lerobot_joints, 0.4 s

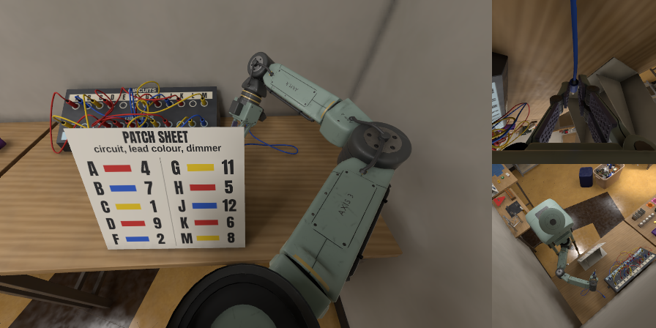R joints 49 99 -86 83 -43 102 100, 687 33 909, -45 42 -78, -82 -55 18, 15. Torso joints 582. Base. Head -2 47. Camera 236 -3 1311, 68 -2 -73, -3 -100 0
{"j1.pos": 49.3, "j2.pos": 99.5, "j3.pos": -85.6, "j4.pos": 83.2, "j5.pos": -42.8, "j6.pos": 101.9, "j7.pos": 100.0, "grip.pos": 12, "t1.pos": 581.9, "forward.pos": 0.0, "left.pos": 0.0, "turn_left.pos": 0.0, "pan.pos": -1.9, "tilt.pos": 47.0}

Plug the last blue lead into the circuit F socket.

{"j1.pos": 55.9, "j2.pos": 110.7, "j3.pos": -77.9, "j4.pos": 92.5, "j5.pos": -52.0, "j6.pos": 97.5, "j7.pos": 97.2, "grip.pos": 0, "t1.pos": 581.9, "forward.pos": 0.0, "left.pos": 0.1, "turn_left.pos": 0.0, "pan.pos": -1.9, "tilt.pos": 47.0}
